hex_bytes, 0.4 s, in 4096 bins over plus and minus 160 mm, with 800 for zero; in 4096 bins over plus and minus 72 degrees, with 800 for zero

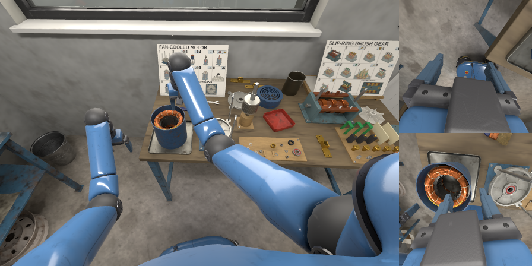R -86 553 569, -7 99 12, 97 4 22, 60. L -377 697 423, -1 100 0, 98 1 22, 94. Base. Head -13 53. Camera 773, 0 80 60, 100 1 0

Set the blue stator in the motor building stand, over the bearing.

7FF7FB7FD8008008005CF7FF7FC8018008008000007F881E804800800
